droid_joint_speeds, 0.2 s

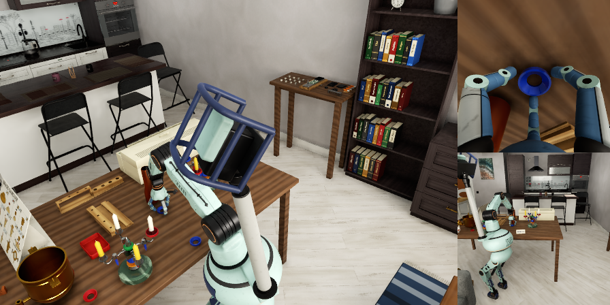R joints 75 57 79 14 43 -123, 116 -585 17, 0 -1 -100, 79 62 0, 65, tips 0 -41 147, 35 20 146, -35 20 147. Torso joints 236. Base. Camera 252 904 1230, -30 -80 -52, -92 38 -6

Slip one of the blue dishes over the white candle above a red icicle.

[0.00, 0.01, -0.01, 0.00, 0.00, 0.00, 0.55, 0.000, 0.013, 0.000, -0.011, -0.005, 0.000, 0.011, -0.005, 0.000, 0.000, 0.000, 0.000, 0.00]
